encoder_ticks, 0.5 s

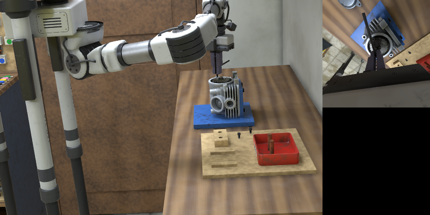R joints 32 99 -78 113 103 -97 21, 638 189 173, 0 0 -100, 88 -48 0, 4. Torso joints 652. Base. Camera 628 -1573 657, -10 94 -32, 99 8 -8
2416,3175,1156,3335,3222,946,2289,4,652,0,0,2048

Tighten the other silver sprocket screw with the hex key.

2411,3152,1170,3338,3203,924,1527,0,652,0,0,2048
